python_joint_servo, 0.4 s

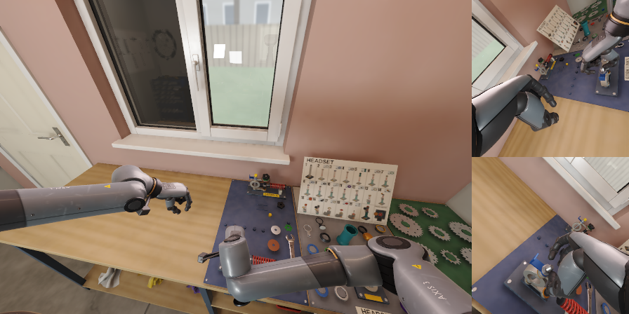R joints 55 29 -94 115 13 -85 103, 418 67 109, 1 0 -100, 99 10 1, 10, tips 10 28 107, 26 65 109, 6 44 75, -13 41 66. L joints 41 105 -61 135 85 -27 3, 469 263 233, 0 0 -100, -73 68 -1, 3, tips 17 -32 123, 25 -60 125, 6 -44 75, -13 -40 66. Torso joints 764. Base. Camera 137 8 729, 81 12 -58, 15 -99 0
right.servo_j([0.961, 0.514, -1.648, 2.014, 0.227, -1.477, 1.805])
right.gripper.move(0.010)
right.move_thumb(0.010, 0.028, 0.107)
right.move_index(0.026, 0.065, 0.109)
right.move_middle(0.006, 0.044, 0.075)
right.move_ring(-0.013, 0.041, 0.066)
left.servo_j([0.713, 1.826, -1.069, 2.353, 1.479, -0.473, 0.049])
left.gripper.move(0.003)
left.move_thumb(0.017, -0.032, 0.123)
left.move_index(0.025, -0.060, 0.125)
left.move_middle(0.006, -0.044, 0.075)
left.move_ring(-0.013, -0.040, 0.066)
torso.move(0.764)
base.move(0.000, 0.000, 0.000)

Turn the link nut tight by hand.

right.servo_j([0.949, 0.495, -1.680, 2.055, 0.196, -1.524, 1.849])
right.move_thumb(0.020, 0.028, 0.107)
left.servo_j([0.711, 1.828, -1.070, 2.355, 1.476, -0.471, 0.051])
left.gripper.move(0.004)
left.move_thumb(0.017, -0.033, 0.123)
base.move(0.000, 0.000, 0.003)
